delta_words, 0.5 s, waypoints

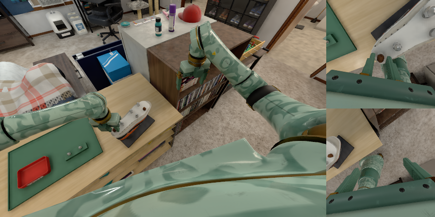R 128 398 408, 0 100 0, 95 0 31, 110. L -244 539 239, 0 100 0, 100 0 2, 28. Base. Camera 712, 0 83 56, 100 0 0

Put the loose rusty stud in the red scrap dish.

L right 0 cw 63
